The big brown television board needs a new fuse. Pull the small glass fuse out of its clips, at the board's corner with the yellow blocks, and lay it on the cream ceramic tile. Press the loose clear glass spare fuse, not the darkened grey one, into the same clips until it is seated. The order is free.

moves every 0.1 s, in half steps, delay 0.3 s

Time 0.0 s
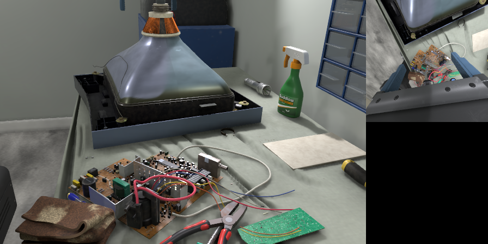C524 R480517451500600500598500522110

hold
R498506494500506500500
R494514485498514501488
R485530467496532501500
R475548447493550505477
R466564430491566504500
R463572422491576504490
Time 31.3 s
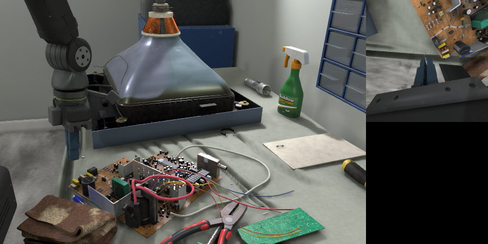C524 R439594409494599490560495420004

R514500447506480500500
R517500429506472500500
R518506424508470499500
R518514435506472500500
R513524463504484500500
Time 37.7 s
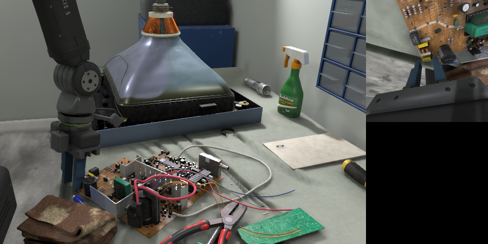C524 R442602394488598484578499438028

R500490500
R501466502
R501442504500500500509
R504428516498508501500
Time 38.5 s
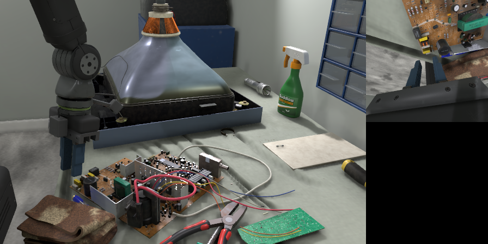C524 R442592395488598484577499437032

R505470517496510500500
R503486507
hold
hold
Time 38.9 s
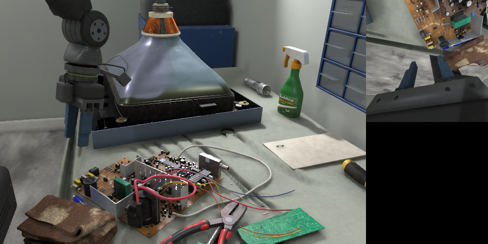C524 R444580402486597482569497428050

hold
hold
hold
hold
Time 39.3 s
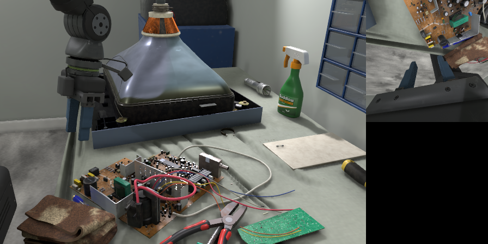C524 R445577404485597481567496426050

hold
hold
hold
hold
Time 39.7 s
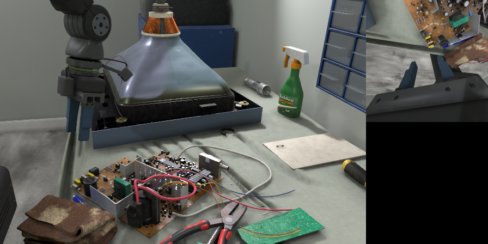C524 R445577404485597481567496426050

hold
hold
hold
hold
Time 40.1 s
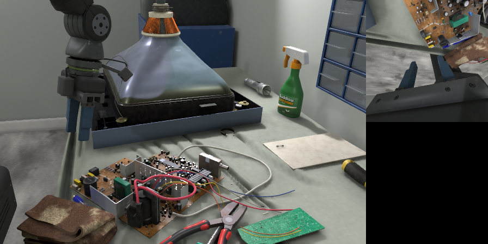C524 R445577404485597481567496426050

done
